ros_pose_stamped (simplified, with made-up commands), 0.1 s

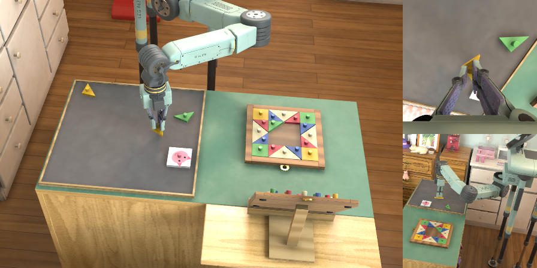R 676 8 809, 0 0 -100, -35 94 0, 10. Base. Camera 1782 208 2022, -66 -4 -75, -9 100 3
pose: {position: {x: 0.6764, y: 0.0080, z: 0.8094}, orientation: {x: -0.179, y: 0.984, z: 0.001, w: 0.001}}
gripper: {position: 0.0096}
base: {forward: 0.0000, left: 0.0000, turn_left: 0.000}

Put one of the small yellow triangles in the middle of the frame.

pose: {position: {x: 0.6757, y: 0.0510, z: 0.8264}, orientation: {x: -0.217, y: 0.976, z: 0.001, w: 0.001}}
gripper: {position: 0.0001}
base: {forward: -0.0001, left: 0.0002, turn_left: 0.000}
